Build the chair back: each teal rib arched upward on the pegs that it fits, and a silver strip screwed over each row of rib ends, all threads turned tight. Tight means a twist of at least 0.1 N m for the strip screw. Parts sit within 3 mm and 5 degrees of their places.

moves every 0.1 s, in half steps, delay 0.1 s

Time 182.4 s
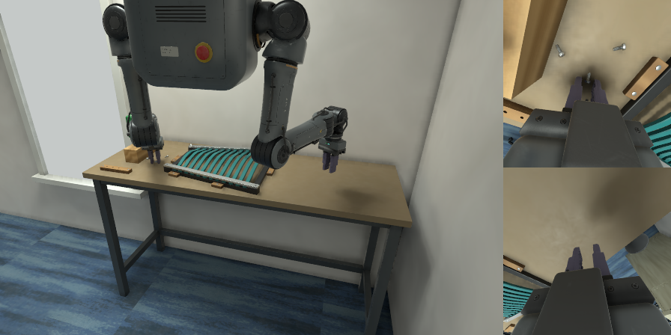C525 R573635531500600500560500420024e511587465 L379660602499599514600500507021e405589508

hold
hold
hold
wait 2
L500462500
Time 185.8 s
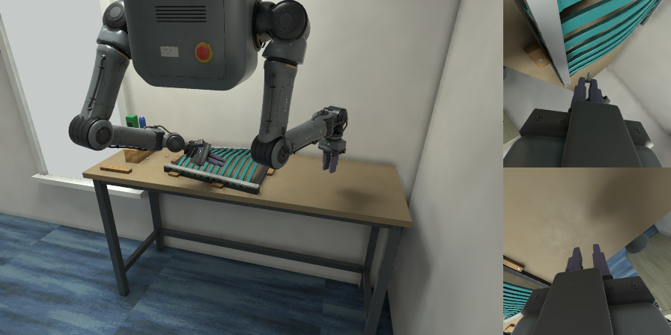C525 R573635531500600500560500420024e511588465 L469637549585550518527430566010e378576472

L537508469435504486500
L538508468434506490500
L540508466434508496500
L544508465438510500500
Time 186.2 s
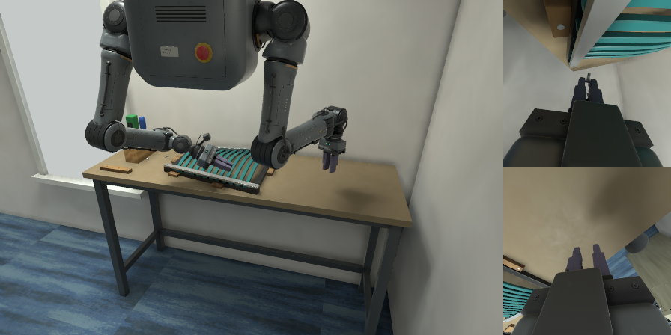C525 R573635531500600500560500420024e511588465 L477639542589544491525469592010e383583485

L544510465446512503500e518518572
L530508476466508503500e504510552
L513504490
hold
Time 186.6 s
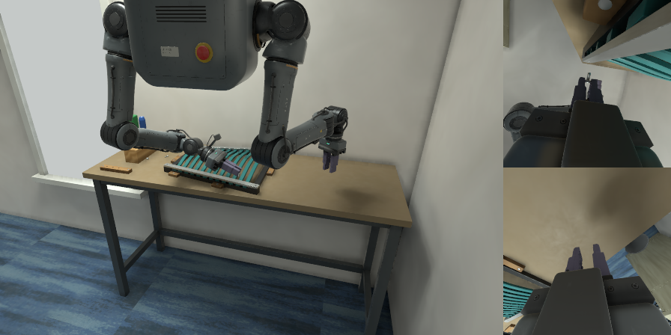C525 R573635531500600500560500420024e511588465 L485640536587539471531500595010e387587498

hold
hold
hold
hold
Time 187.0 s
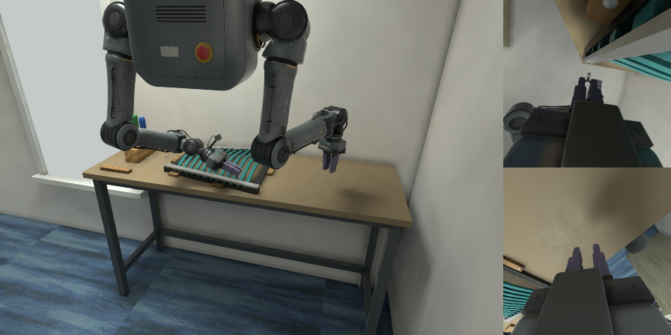C525 R573635531500600500560500420024e511588465 L485640535587539471531500595010e387587498

L530508490
L559514480
L568514478
L558514482
